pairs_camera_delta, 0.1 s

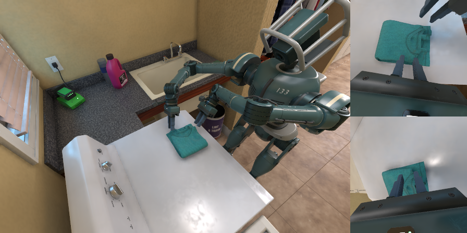R -21 59 890, 0 97 24, -37 -22 90, 28. L 127 37 904, -49 84 24, -36 -45 82, 23. Base. Camera 1686, -8 -70 -71

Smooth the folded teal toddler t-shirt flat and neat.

R: position x=+1 y=-7 z=-7 rotation rx=+0.4 ry=-1.5 rz=-2.5 grip=+4 | L: position x=+1 y=-1 z=-14 rotation rx=+2.9 ry=-2.1 rz=-1.6 grip=+4 | base forward=+0 left=+0 turn_left=+0.0
